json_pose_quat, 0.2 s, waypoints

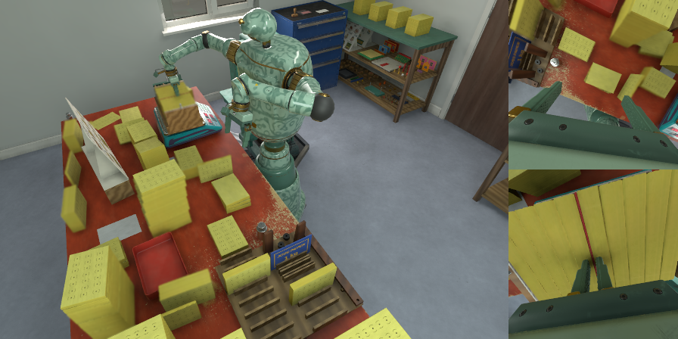R 329 -496 267, -3 1 -100, -23 -97 0, 13. L 408 246 412, 24 0 -97, 1 -100 0, 110. Base. Camera 927 1101 1156, -42 -60 -68, -80 60 -4
{"right": {"position": [0.329, -0.496, 0.267], "rotation": [0.004, -0.993, 0.118, 0.015], "gripper": 0.013}, "left": {"position": [0.408, 0.246, 0.412], "rotation": [0.000, 0.992, 0.007, 0.123], "gripper": 0.110}, "base": [0.000, 0.000, 0.000]}

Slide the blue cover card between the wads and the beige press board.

{"right": {"position": [0.329, -0.496, 0.276], "rotation": [0.005, -0.993, 0.118, 0.014]}}
